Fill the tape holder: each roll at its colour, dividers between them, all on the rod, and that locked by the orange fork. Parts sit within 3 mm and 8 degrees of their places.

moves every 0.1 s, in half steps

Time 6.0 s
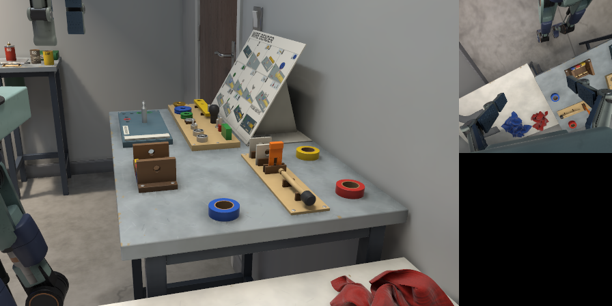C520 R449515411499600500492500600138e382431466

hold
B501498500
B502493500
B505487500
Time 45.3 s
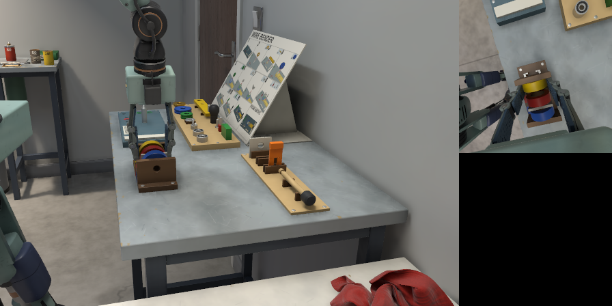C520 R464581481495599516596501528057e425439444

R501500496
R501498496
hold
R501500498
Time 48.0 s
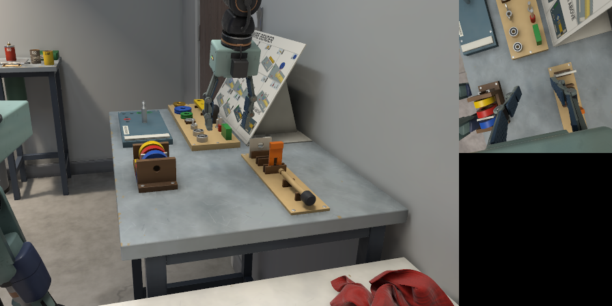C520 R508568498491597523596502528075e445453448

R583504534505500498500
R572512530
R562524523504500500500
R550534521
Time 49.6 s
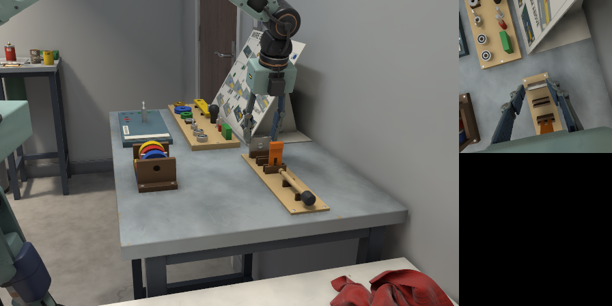C520 R526578506491596527596501528055e461473453

hold
R500498500
R500484500
R500470500
R498462499
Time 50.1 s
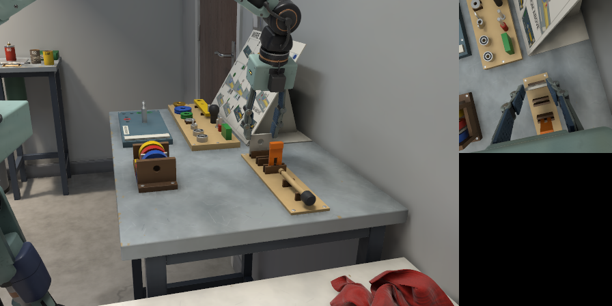C520 R526575506491596527596501528055e460471453

R494464498
R474470490
R448478478
R425478465e450436464
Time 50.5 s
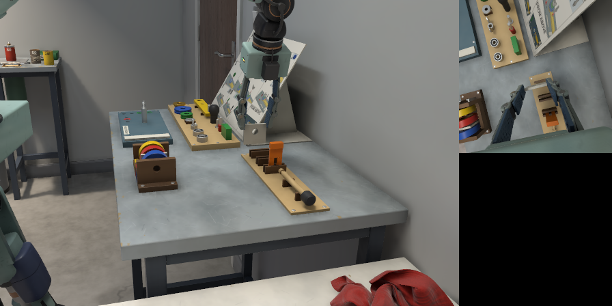C520 R522569504491596527596501528055e454463451

R412480460e442432461
R409482459
R408482461
R406482460
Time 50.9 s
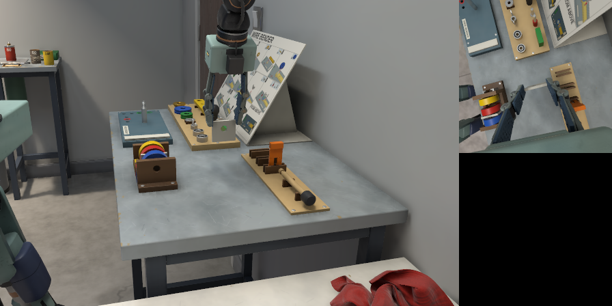C520 R504565496492596528596500528055e441449443

R405482458
R407484458
R409486459
R406488460
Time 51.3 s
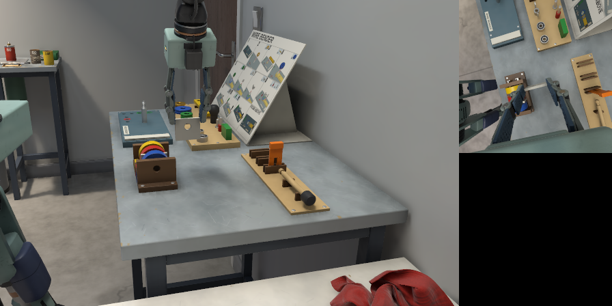C520 R481561485492596528596500528055e424438440

R410490462
R430496469
R457500479
R480502490
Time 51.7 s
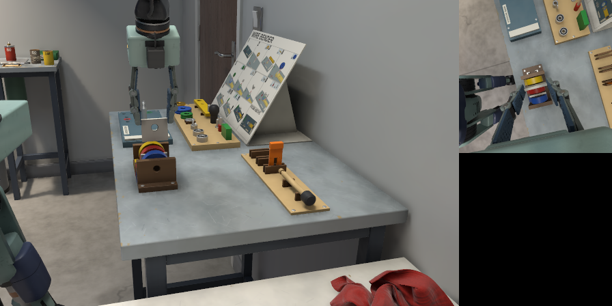C520 R466560478492596528596500528055e410433440

hold
hold
hold
R500516500
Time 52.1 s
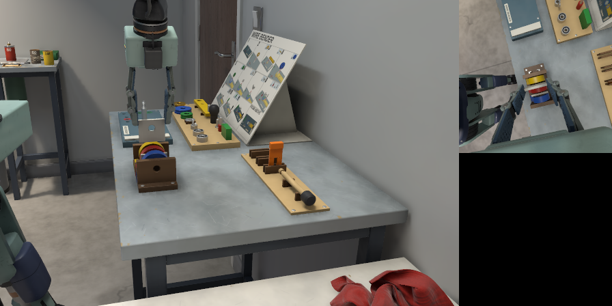C520 R465560478491596527596501528055e410433440

R500532500
R500546500
R500550500
R500544500
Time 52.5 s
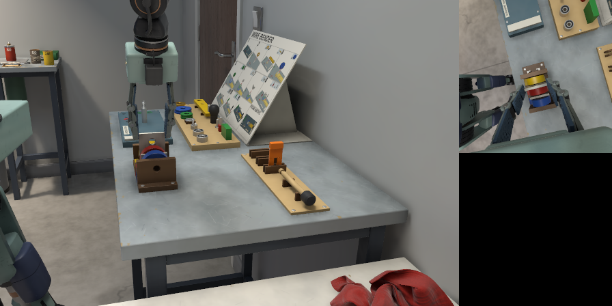C520 R465569478491596528596501528055e418435438

R500530500
R500516500e512508492
Re503504493
hold
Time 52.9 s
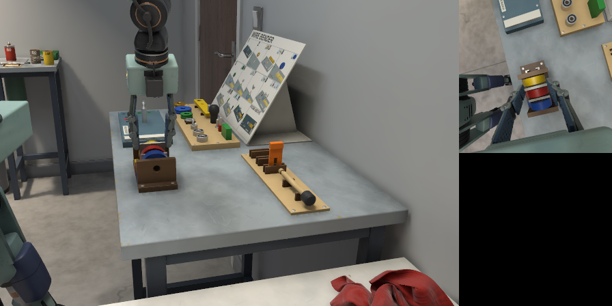C520 R465573478491596528596501528055e421437437

hold
R500500500
R500504500
R500508500
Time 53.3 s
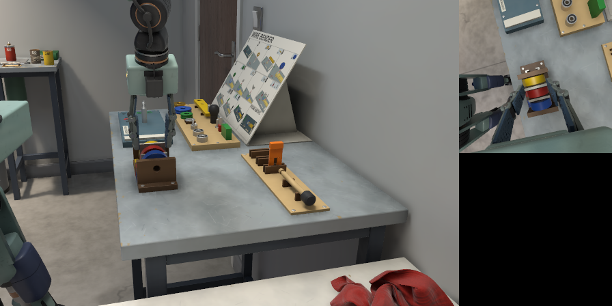C520 R465573478491596528596501528055e421437437

R500512500
hold
hold
hold
R500506500
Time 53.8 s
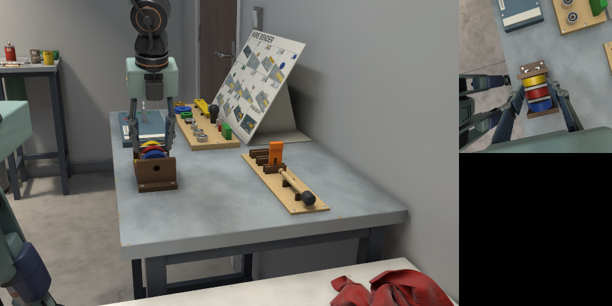C520 R465575478491596528596501528055e423438437

R500512500498500499515
R500510500
R500502500500500500500
hold
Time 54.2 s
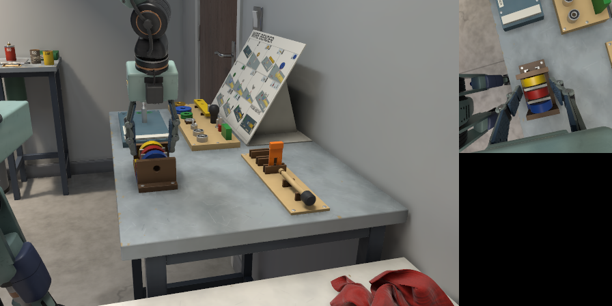C520 R465577478491596527596501528070e424439437

R500496500
R500484500
R500468500500500500487
R503460499
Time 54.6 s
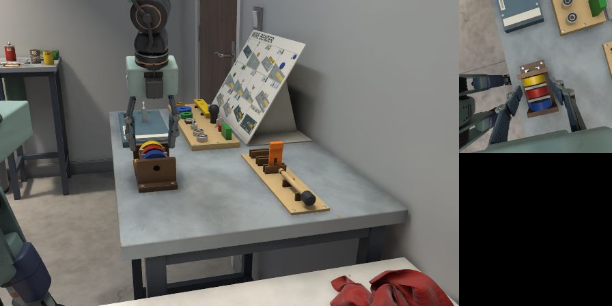C520 R465573478491596527596501528069e421437437

R508464497500500500474
R532476484
R559486469502500501500
R580494458
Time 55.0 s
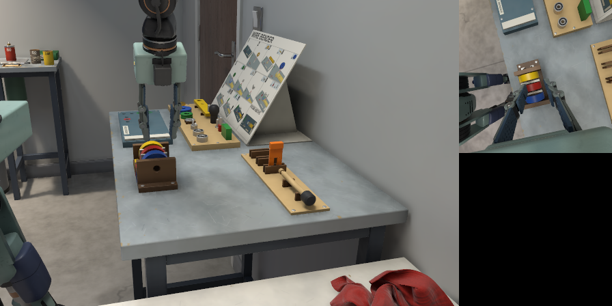C520 R472567475491596527596501528043e420437437

R591496453502500501500
R593498452502500501500
R594498450
R592500449e554538469
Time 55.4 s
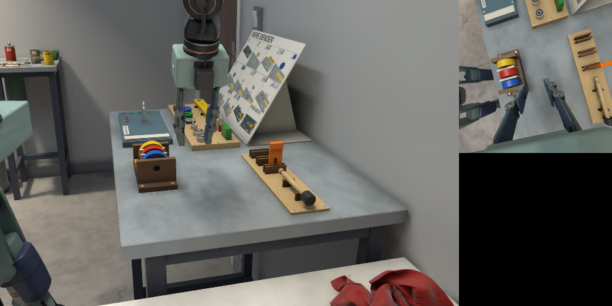C520 R492567465490595529596502528043e432444431

R593500452501500498500
R595500453503500499500
R595500453
R593502452
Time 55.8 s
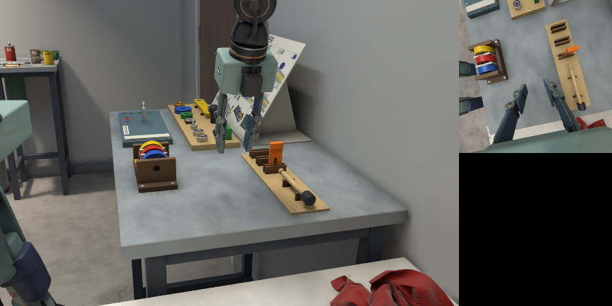C520 R510566456490595530596501528043e445454426

R591504453501502498500
R583510457
R574514462503500499500
R563518468
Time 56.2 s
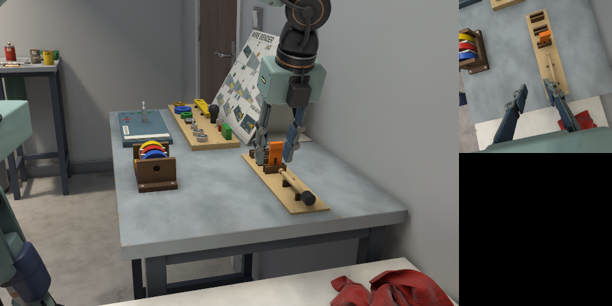C520 R529568446489595531596502528043e456469423

R557524473
R550532476501502498500
R545540477
R537548482
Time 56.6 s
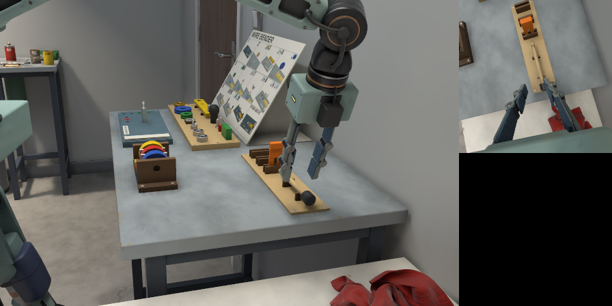C520 R542575440489594532596501527043e465484422

R528552487501500498500
R517550494
R508540495
R503522499
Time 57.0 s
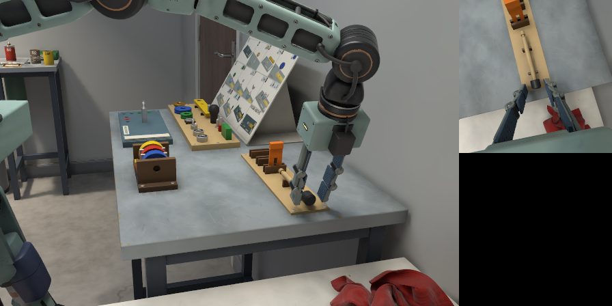C520 R546585438490594533596501528043e469495422

hold
R500500500
hold
R501500498500500500470
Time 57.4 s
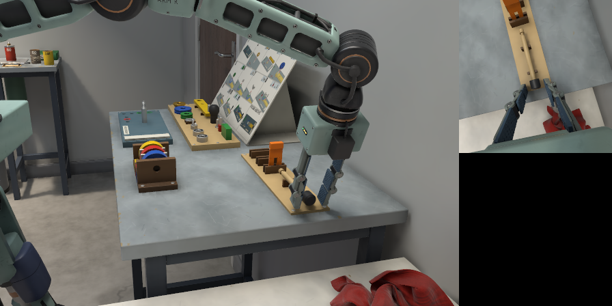C520 R546586438490594532596501528043e469495422

R500500500
hold
hold
hold
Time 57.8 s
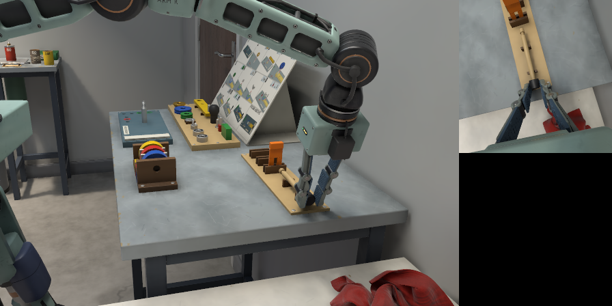C520 R546587438490594532596501528023e469495422

hold
R500498500
R500484500
R498472499
R486472497
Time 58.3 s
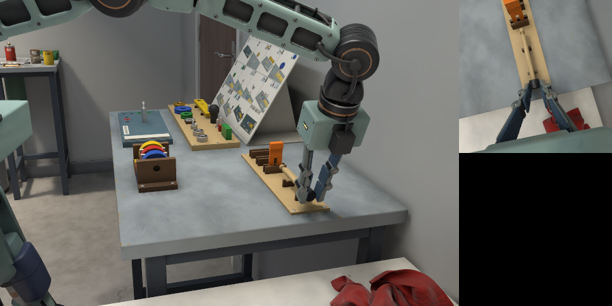C520 R546583438490594532596501528022e468493422

R471480493
R444488485
R416494479e447412465
R398498476e439412464
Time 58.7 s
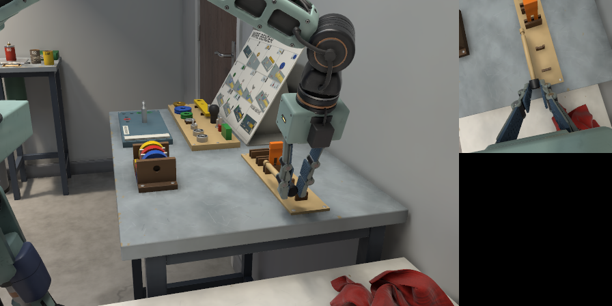C520 R534581435491594532596500527022e460478417

R395500477e440422473
R393502477e440432477
R395502477499498502500e442440482
R395502477e444446485
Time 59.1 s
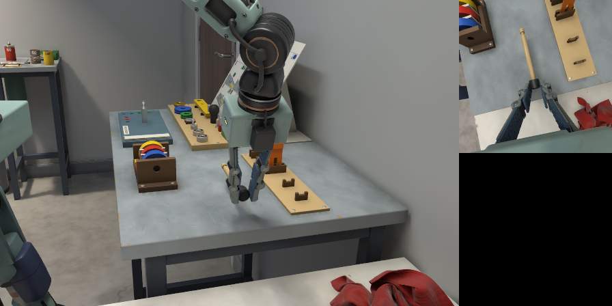C520 R512581429491594532596499528022e447462412

R394502475e443450487
R396504476e444456489
R400504477e445462492
R421502483e457472494
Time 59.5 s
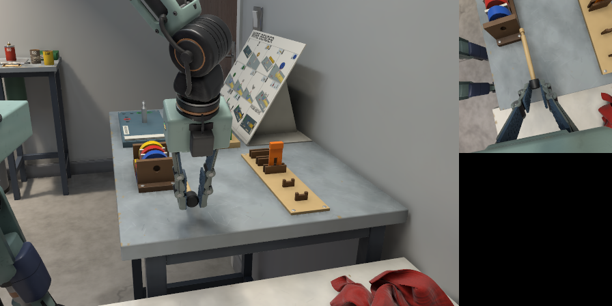C520 R489581424491594532596499528022e434452409

R447500488e471480498
R474500495499498502500e487490499
hold
hold
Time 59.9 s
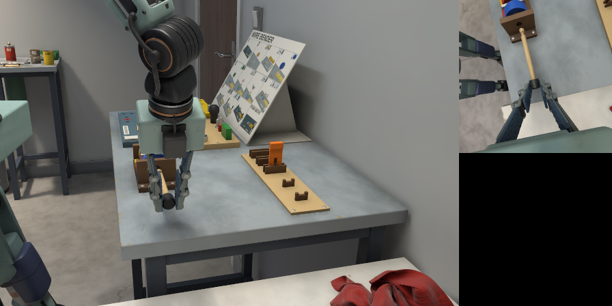C520 R482581422491594532596500529022e430450409

hold
R498500510
R493500523
R489500541
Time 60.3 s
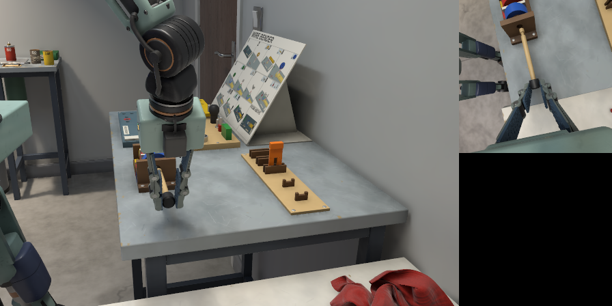C520 R482581424490594532596500529022e430449410

R486500554
R482500566
R480500569
R479500571
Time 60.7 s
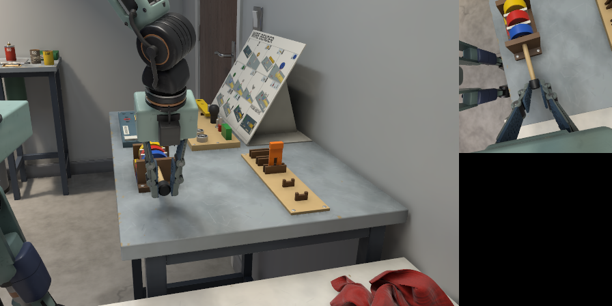C520 R478581438490594531596500529022e430446416

R482500570
R483498568
R482498564
R487500546
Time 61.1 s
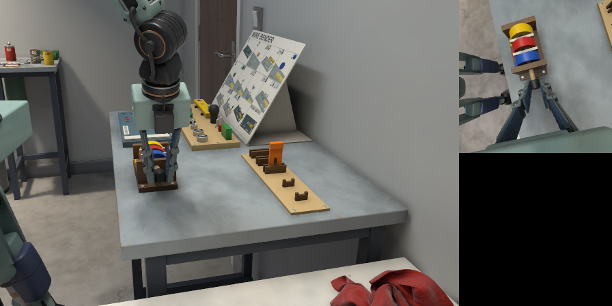C520 R473581452490595531596500529023e429444422

R494500528
R498500512
hold
hold
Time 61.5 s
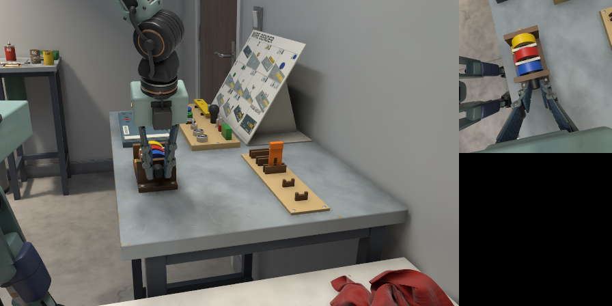C520 R472581456490594531596500529022e429443424

hold
R502500501501500498515
hold
R502500501500500500500
